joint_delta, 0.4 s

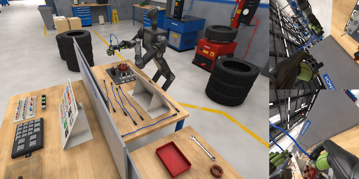R joints 19 42 -17 88 134 -59 4, 471 -173 1029, -28 96 2, 96 28 4, 9, tips 15 33 125, 24 57 125, 5 58 126, -10 43 56, -22 42 51. L joints 51 3 -75 129 -27 -103 -28, 431 -32 1124, 89 44 -13, -45 89 2, 9, tips 15 -36 124, 24 -61 125, 7 -58 125, -10 -43 56, -22 -42 51. Torso joints 457. Base. Camera 902 1472 1708, -32 -74 -59, -92 40 0

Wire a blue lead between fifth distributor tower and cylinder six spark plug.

R482452471522466541488491t502521493i498491496m500489495r500500500l500500500 L441532445434398493577491t502481492i498509496m499507496r500501500l501501501
